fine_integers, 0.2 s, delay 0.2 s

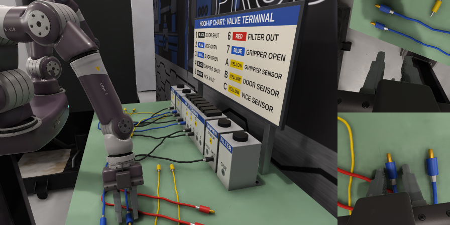R 344 -403 16, 1 -37 -93, -100 -2 -1, 28. L 245 425 164, 0 1 -100, 18 -98 -1, 30. Base. Camera 345 -841 448, 23 91 -35, 97 -25 -1
34367,-40344,1640,20407,-20022,3935,2839,24536,42532,16370,-31150,-2755,-25,2973,0,0,0

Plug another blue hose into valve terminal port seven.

34513,-40263,1779,20414,-20032,3923,40,24553,42527,16364,-31147,-2755,-20,2972,4,-3,0
